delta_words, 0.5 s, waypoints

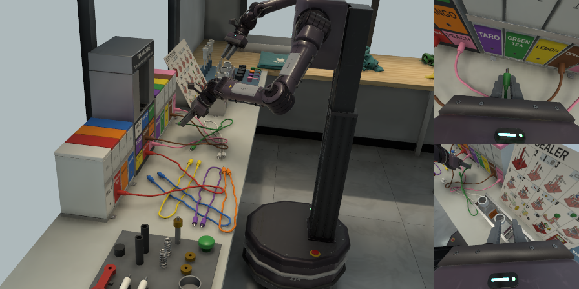R 74 606 2254, -50 74 -44, -67 0 75, 24. L -104 772 1789, -65 76 0, 1 1 100, 14. Base. Camera 1620, 2 44 90, 100 -5 0

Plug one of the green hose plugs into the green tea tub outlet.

R left 1 tipaway 0 L left 28 down 24 away 8 cw 8 close 14 B500500500
